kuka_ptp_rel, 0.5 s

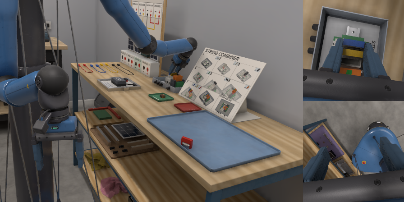R joints 11 -13 127 0 -107 -138, 359 -269 53, 11 -2 -99, -79 -61 -8, 94. L joints 73 39 56 -35 -88 -101, 137 824 94, -52 27 -81, 47 88 0, 39. Torso joints 761. Base. Camera 888 -737 472, -47 82 -32, 85 52 8

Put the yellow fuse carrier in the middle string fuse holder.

R: PTP_REL {A1 0.15, A2 -0.03, A3 -0.02, A4 0.06, A5 0.05, A6 -0.13}
L: PTP_REL {A1 -0.04, A2 -0.13, A3 0.07, A4 -0.18, A5 0.01, A6 0.13}
L: GRIP(48.7)
